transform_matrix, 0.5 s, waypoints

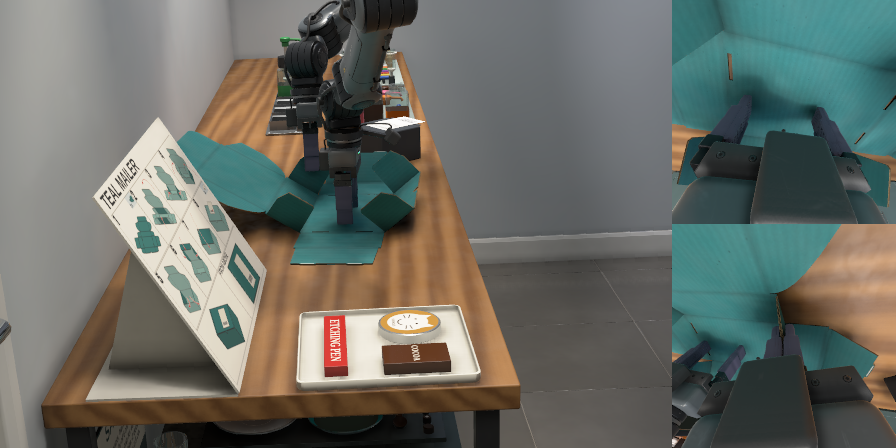R 181 -104 62, -5 22 -97, 22 -95 -23, 6. L 83 52 22, 0 0 -100, 8 -100 0, 88. Base. Camera -267 1851 607, 19 -93 -32, -98 -19 -5
right matrix: 0.975 0.217 -0.046 0.181 0.222 -0.949 0.225 -0.104 0.005 -0.230 -0.973 0.062; gripper: 0.006
left matrix: 0.997 0.078 -0.002 0.083 0.078 -0.997 -0.004 0.052 -0.002 0.003 -1.000 0.022; gripper: 0.088
base: 0.000 0.000 0.000

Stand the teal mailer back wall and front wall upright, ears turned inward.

right matrix: 0.971 0.232 -0.050 0.184 0.238 -0.945 0.223 -0.100 0.005 -0.229 -0.973 0.062; gripper: 0.000
left matrix: 0.995 0.101 -0.002 0.083 0.101 -0.995 -0.004 0.053 -0.002 0.003 -1.000 0.009
